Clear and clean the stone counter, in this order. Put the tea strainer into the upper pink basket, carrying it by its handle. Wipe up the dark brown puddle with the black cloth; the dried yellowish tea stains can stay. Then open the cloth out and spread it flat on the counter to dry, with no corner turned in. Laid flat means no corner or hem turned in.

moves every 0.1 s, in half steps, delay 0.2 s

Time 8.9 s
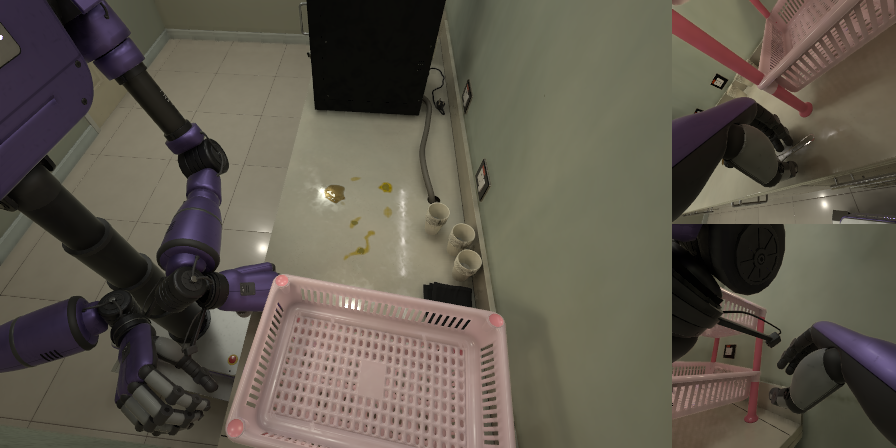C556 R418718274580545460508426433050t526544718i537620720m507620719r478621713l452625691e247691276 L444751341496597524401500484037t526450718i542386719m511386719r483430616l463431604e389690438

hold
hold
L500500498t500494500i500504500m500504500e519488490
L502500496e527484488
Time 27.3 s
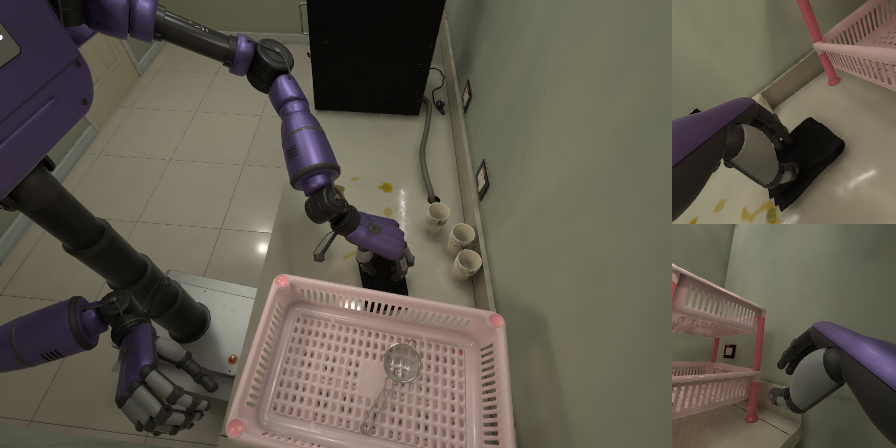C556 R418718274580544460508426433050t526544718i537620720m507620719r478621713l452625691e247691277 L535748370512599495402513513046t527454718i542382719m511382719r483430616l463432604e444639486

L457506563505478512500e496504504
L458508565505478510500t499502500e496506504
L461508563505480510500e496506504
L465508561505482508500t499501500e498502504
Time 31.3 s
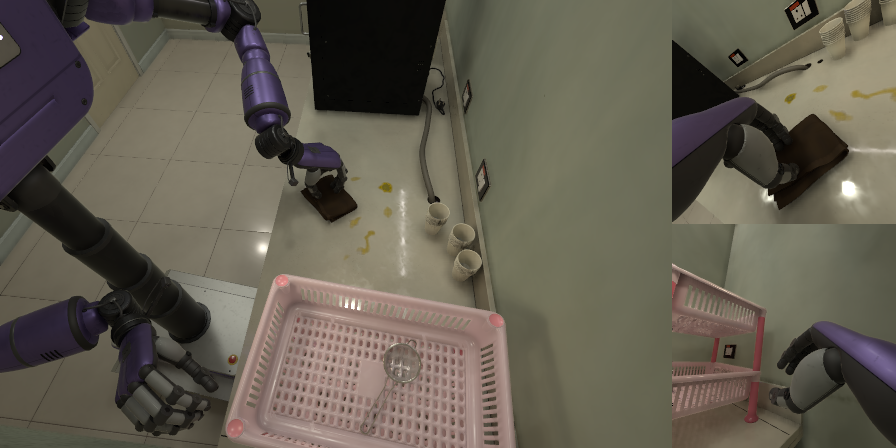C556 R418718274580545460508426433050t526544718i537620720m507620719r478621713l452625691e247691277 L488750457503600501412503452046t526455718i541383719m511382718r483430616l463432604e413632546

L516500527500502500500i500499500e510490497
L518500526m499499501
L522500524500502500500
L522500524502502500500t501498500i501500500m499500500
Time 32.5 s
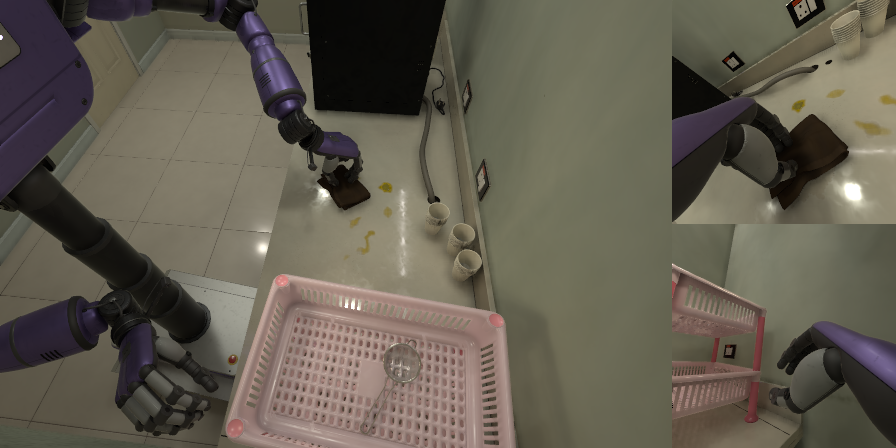C556 R418718274580545460508426433050t526544718i537620720m507620719r478621713l452625691e247691277 L505750471501600501409502458035t527448717i541388719m510387718r483429607l463430596e411625552

L539498509500506496500t500501500m500499501r500499501l501501502
L537500509500506498500r500500504l501501504
L538498507500506498500i501499501r500500504l501501504
L542500506498506496500t500500501r500500504l501501503
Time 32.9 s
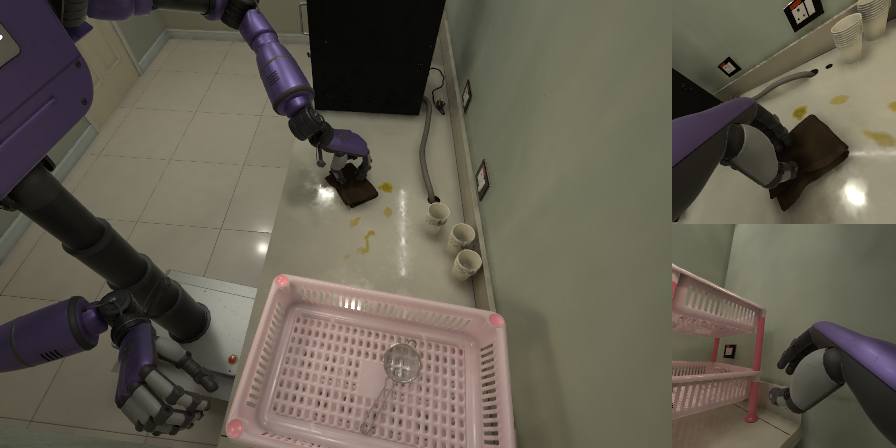C556 R418718274580545460508426433050t526544718i537620720m507620719r478621713l452625691e247691276 L513750473501600501407502462037t527451717i541387719m511387718r483428605l463430596e413623551

L548498504498506496500r500500503l501501503
L550498504500506496500r500501503e533508467
L552498502500506496500i500499500m500500501l500500502
L552500502500508496500t500498500
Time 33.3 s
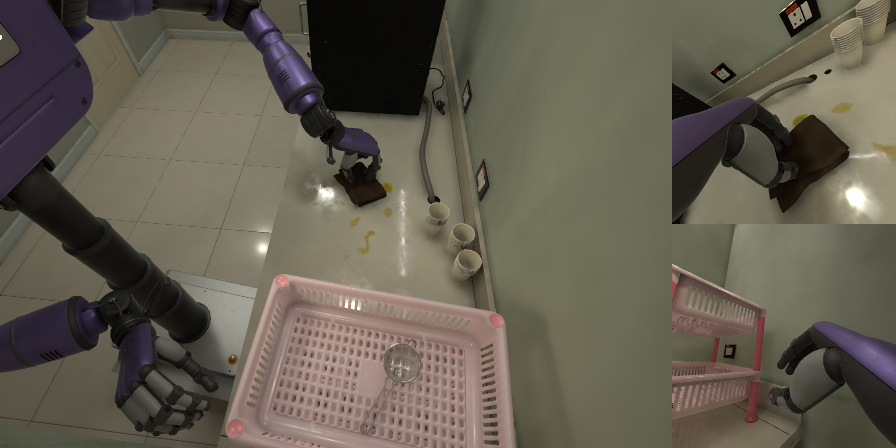C556 R418718275580545460508426433050t526544718i537620720m507620719r478621713l452625691e247691276 L523750474501600501406501467039t526452718i541387719m511387718r483429611l463431600e415623549

L552498502500508496500r500500501
L550498500500508496500l501500501
L550500500500506496500i500500501
L544500500500506496500
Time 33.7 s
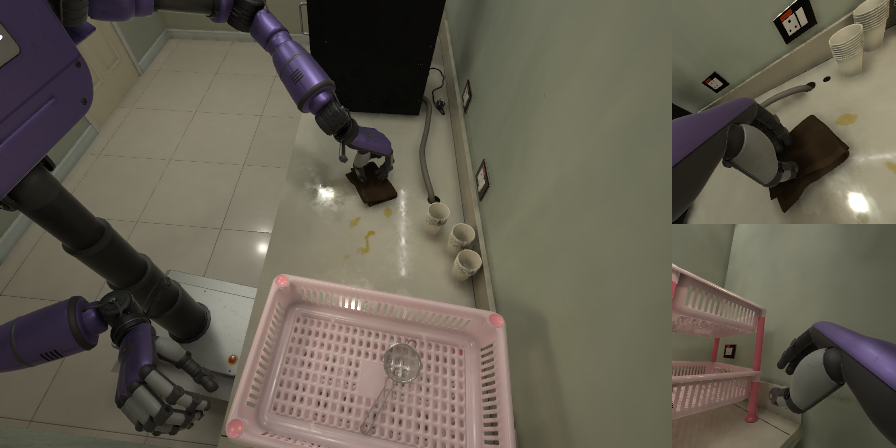C556 R418718275580545460508426433050t526544718i537620720m507620719r478621713l452625691e247691276 L535750474501600501404501473037t526451718i541388719m511388719r483429612l462431601e419623546

L534498499r500500501e529510462
L518498502499502494500t500498499m500501500
Li500500499
hold
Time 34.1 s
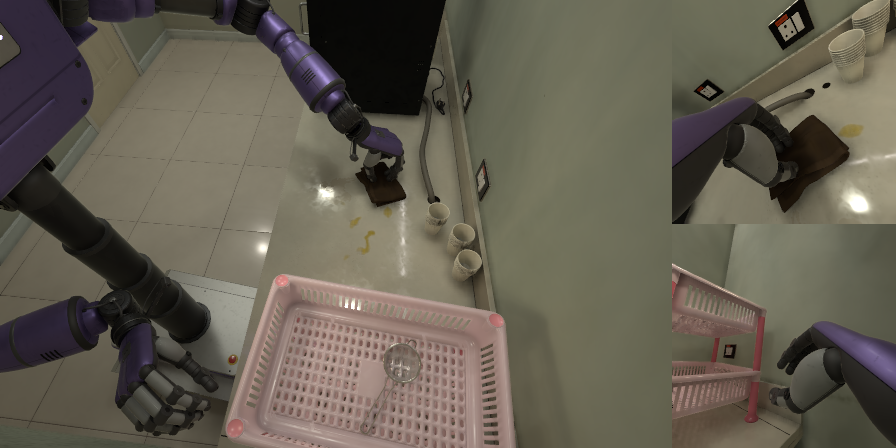C556 R418718274580545460508426433050t526544718i537620720m507620719r478621713l452625691e247691277 L544750474500600501403501477036t526451718i541389720m511388719r483429613l463431602e423623541

hold
hold
Li500500501
L488500501500498500500
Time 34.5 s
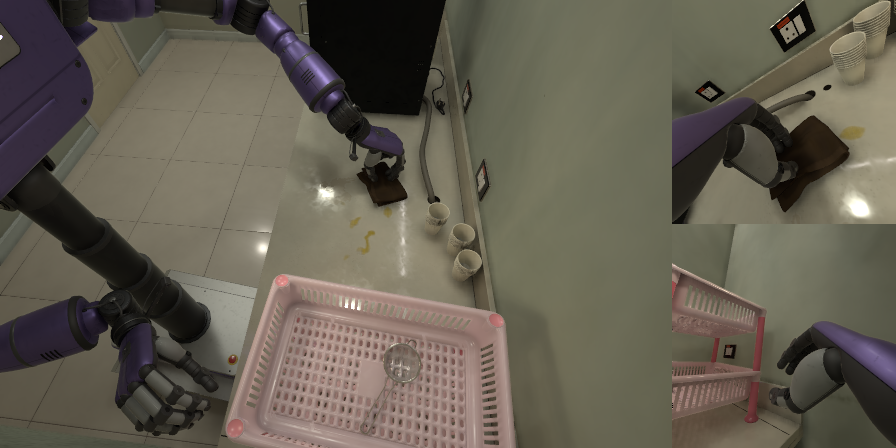C556 R418718274580545460508426433050t526544718i537620720m507620719r478621713l452625691e247691277 L544750474502600500403502477035t526450717i541389719m511389719r483429613l463431602e423623542

L471500506500496500500
L455502508500494500500
L441502513500492500500
L435504513500490500500
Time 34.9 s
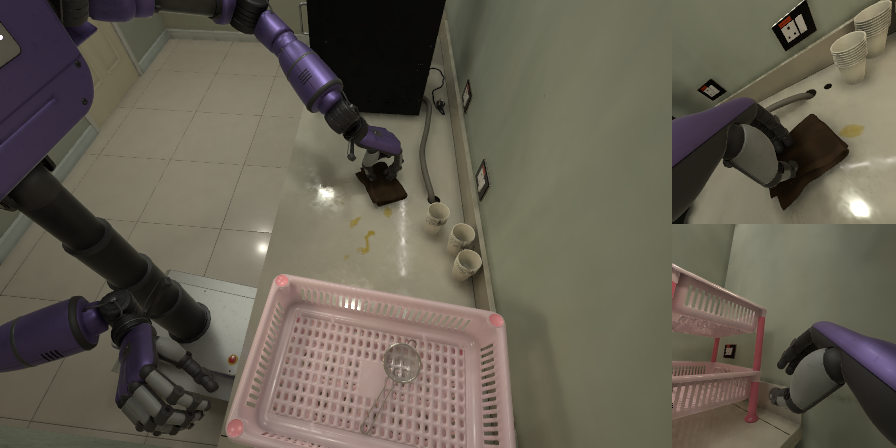C556 R418718274580545460508426433050t526544718i537620720m507620719r478621713l452625691e247691277 L541749474503600501403503475034t527449717i541388720m511389719r483429613l463431602e422623543

L435504515502490502500e494506501
L435504513502492504500e498502502
L437502511500492504500e496504502
L435504513500492504500e496504502
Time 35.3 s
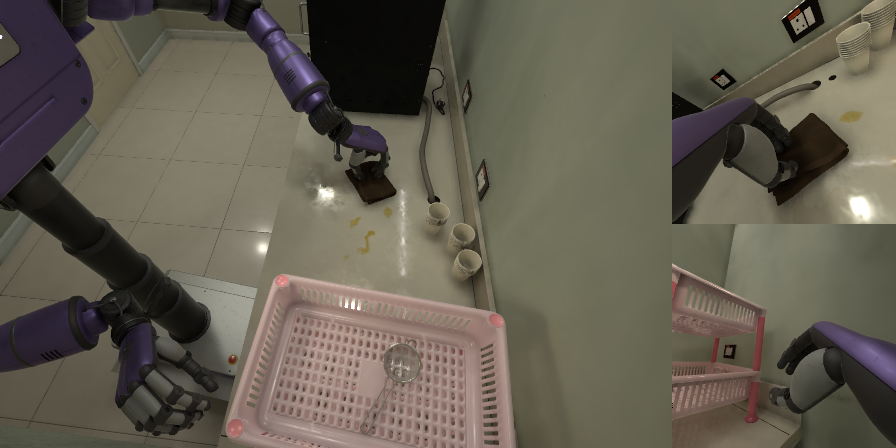C556 R418718275580544459508426434050t526544718i537620720m507620719r478621713l452625691e247691277 L529749477504600501405505468034t527449717i541388720m511389719r483429613l463431602e416623549

L435504511500490504500
L435504509500490504500
L434504500499492506500
L436504497501492506500
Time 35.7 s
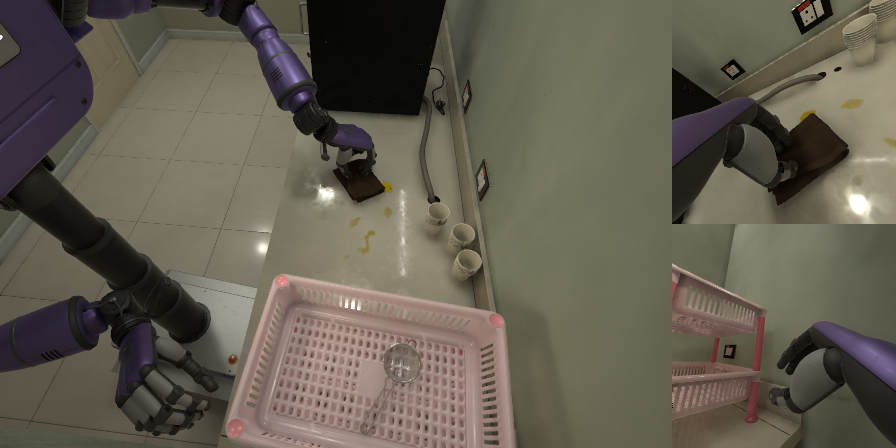C556 R418718275580544460508426434050t526544718i537620720m507620719r478621713l452625691e247691277 L516749479505600501408505462034t527449717i541389720m511389719r483429613l463431602e411621554

L441502491502492504500
L445504483502492504500
L448504477502492504500
L452502472500494504500e522520474
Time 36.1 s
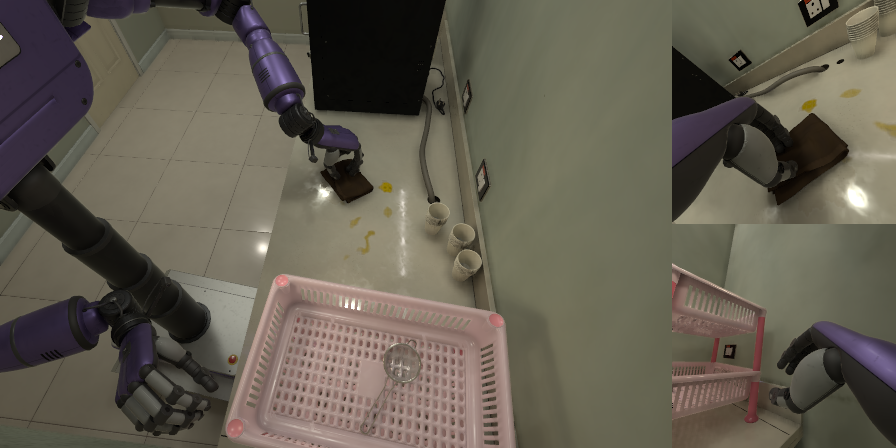C556 R418718274580544459508426434050t526544718i537620720m507620719r478621713l452625691e247691277 L504749478504600501410504456034t526449717i541389720m511388719r483429613l463431602e407622556

L457502468500494504500
L461502463500494504500
L466502457502494504500
L472502449
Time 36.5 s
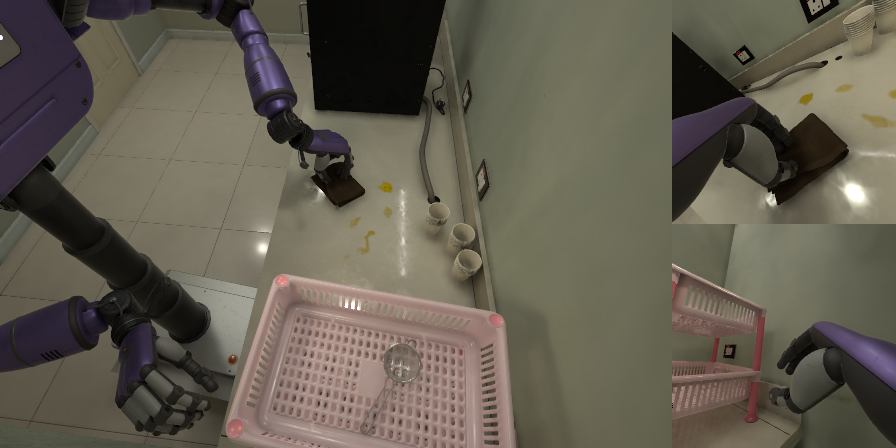C556 R418718275580545460508426433050t526544718i537620720m507620719r478621713l452625691e247691277 L495749473504600501413504451034t526449717i541389720m511388719r483429613l463431602e408624555

L480502446500498502500
L487502443500498502500e539532447
L493502439e543530441
L501500436e543532439
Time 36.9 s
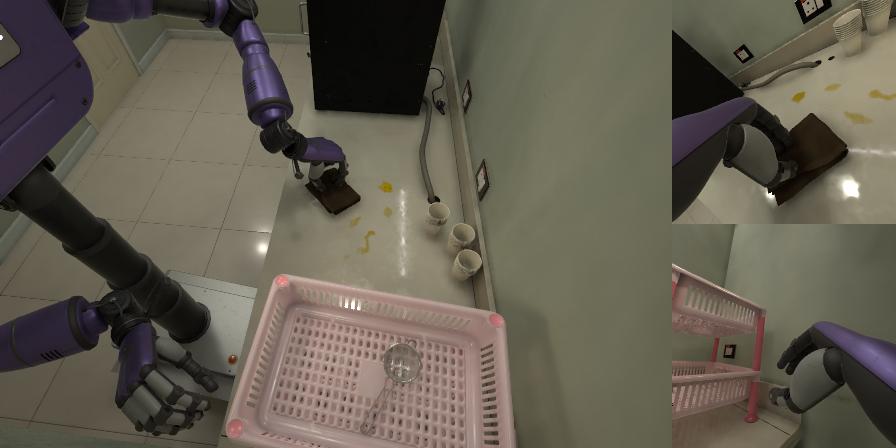C556 R418718274580545460508426433050t526544718i537620720m507620719r478621713l452625691e247691277 L490750463503600501414504449034t526449717i541389720m511388719r483429613l463431602e411630550

L505500438500500502500e539534439
L509500439e539532437
L511500439e537528437
L511500439e535528437
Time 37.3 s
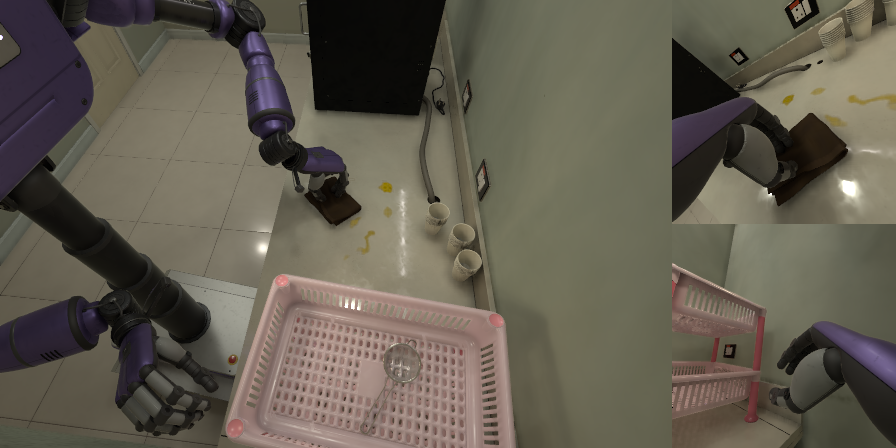C556 R418718274580545460508426433050t526544718i537620720m507620719r478621713l452625691e247691277 L491750450502600502415503448033t526449717i541389720m511389719r483429613l463431602e417635540

L509500437e533526437
L507500442e531524438
L506500452
L503500468
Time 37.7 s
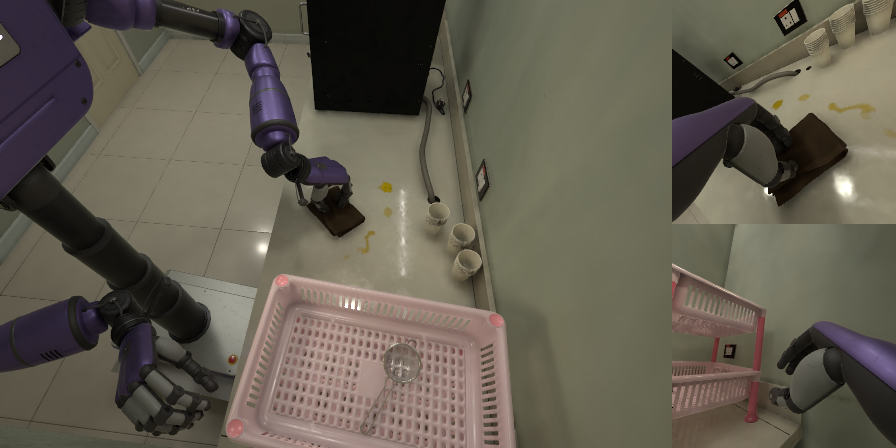C556 R418718274580545460508426433050t526544718i537620720m507620719r478621713l452625691e247691277 L494750437502600502415503448033t526449717i541389720m511389719r483429613l463431602e423640530

L499500486
hold
hold
hold
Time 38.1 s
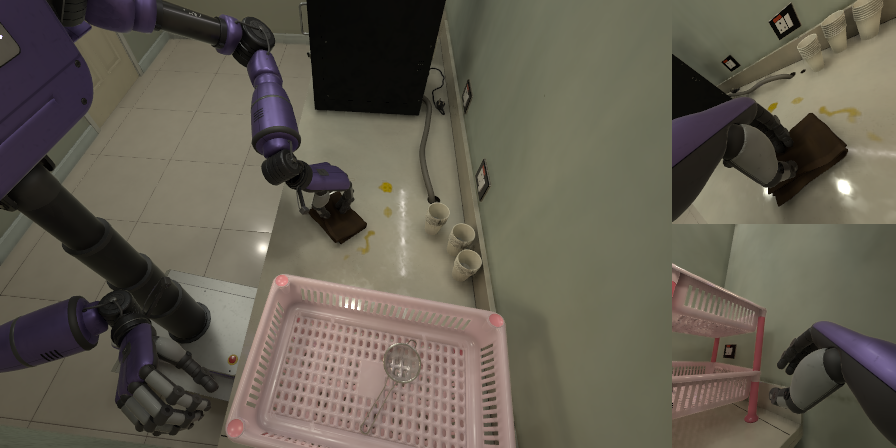C556 R418718274580545460508426433050t526544718i537620720m507620719r478621713l452625691e247691277 L495750432502600502415503448033t526449717i541389720m511389719r483429613l463431602e425642524

L496486500
L494472499500502500500
L488466505500512498500
L479470510500522498500
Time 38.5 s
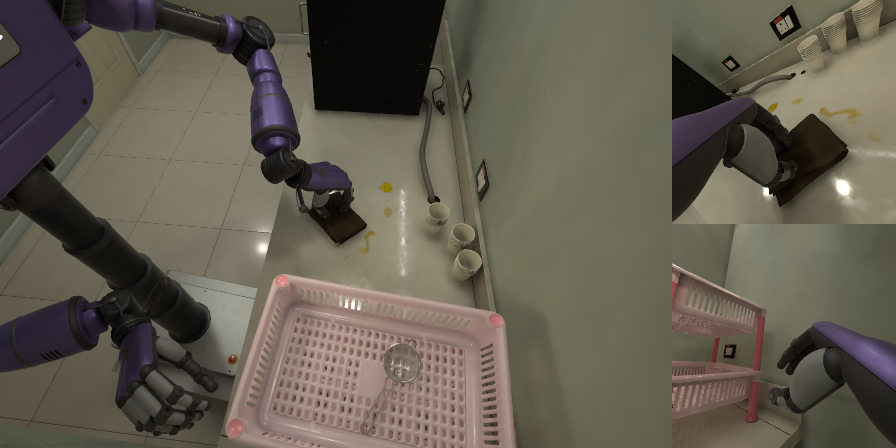C556 R418718274580545460508426433050t526544718i537620720m507620719r478621713l452625691e247691277 L495748432502600502414503448033t526449717i541389720m511389719r483429613l463431602e425642525

L473480514500528498500t500506501i500493500m500493500r499500502l500500502e491472537
L469490515500530498500e486470541
L469496515498532496500r500500502e480472542
L467498515498532498500t500501500
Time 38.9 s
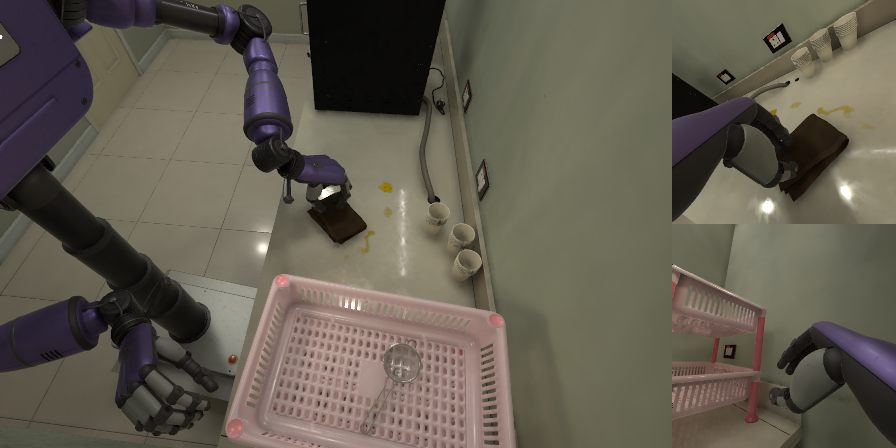C556 R418718275580544460508426434050t526544718i537620720m507620719r478621713l452625691e247691276 L491743434504600502407505464040t526452717i541385720m511385719r483429615l463431603e423637532

L464498517498532498500
L466496517498532498500
L466498517498532498500
L469498515498532498500
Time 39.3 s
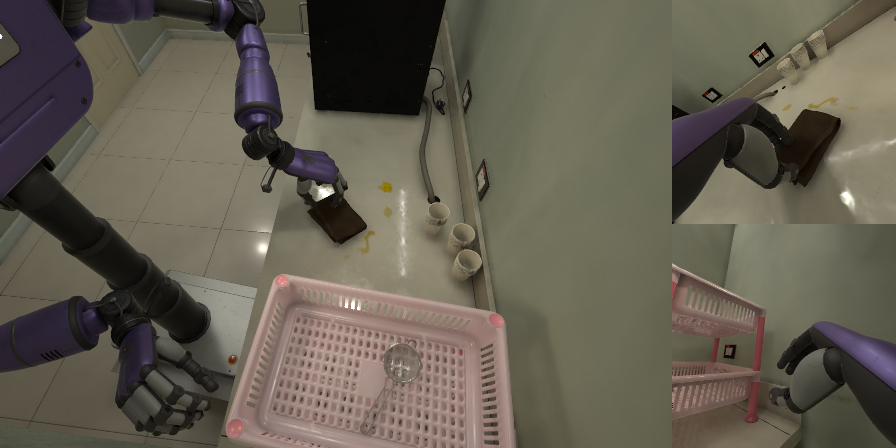C556 R418718275580544460508426434050t526544718i537620720m507620719r478621713l452625691e247691276 L485742437507600501401507488045t526454718i541382720m511382719r483429616l463431604e417630544

L471498514498528498500
L475498514498524498500
L479498510498518498500e495480514
L485498507498512500500
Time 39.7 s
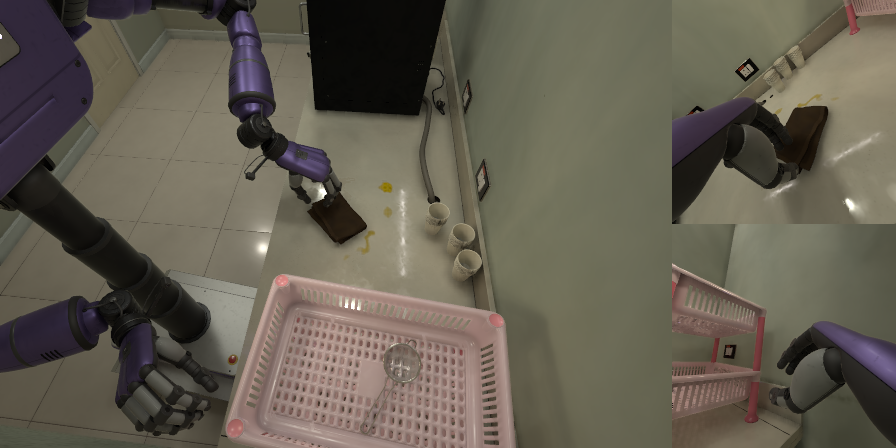C556 R418718275580544460508426434050t526544718i537620720m507620719r478621713l452625691e247691276 L479742439509600500401509511045t526454718i541382720m511382719r483429616l463431604e410624553

hold
hold
hold
L498508502500500498500
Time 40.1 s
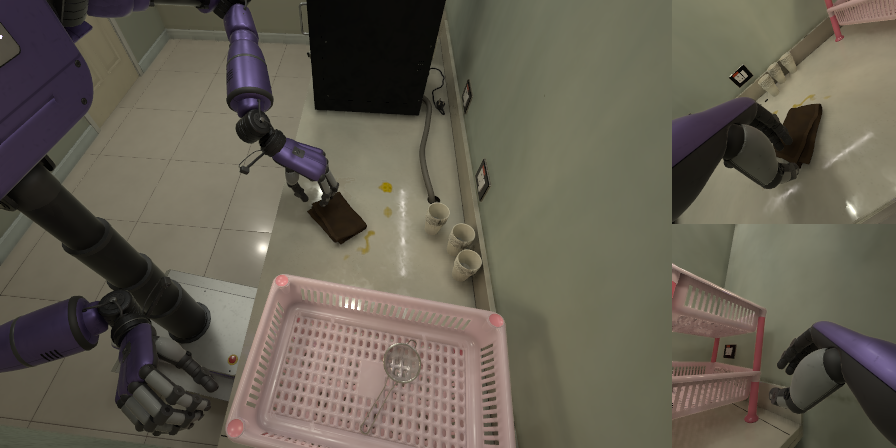C556 R418718274580545460508426433050t526544718i537620720m507620719r478621713l452625691e247691277 L477742440510600498402510519045t526454718i541382720m511382719r483429616l463431604e407620557

L498518502501500494500
L498524502499500492500
L498526502499500492500
L498524502499500494500
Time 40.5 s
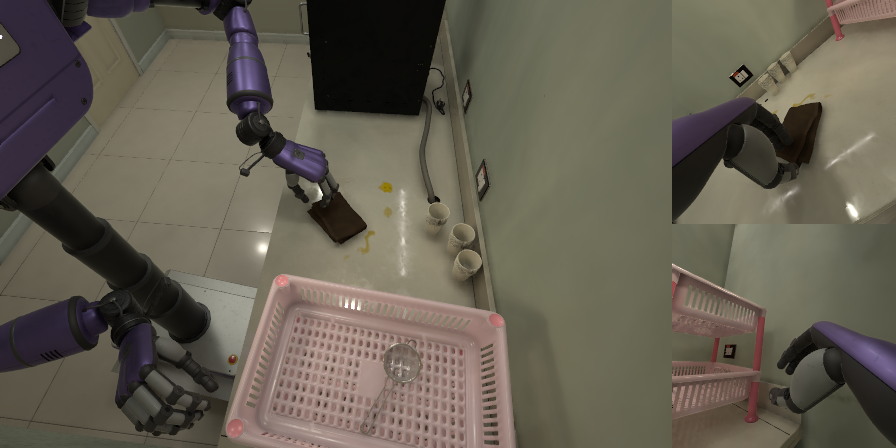C556 R418718274580545460508426433050t526544718i537620720m507620719r478621713l452625691e247691277 L477744441512599498402512518045t526454718i541382720m511382719r483429616l463431604e406621557

L496518502499500494500
L496510500
hold
hold
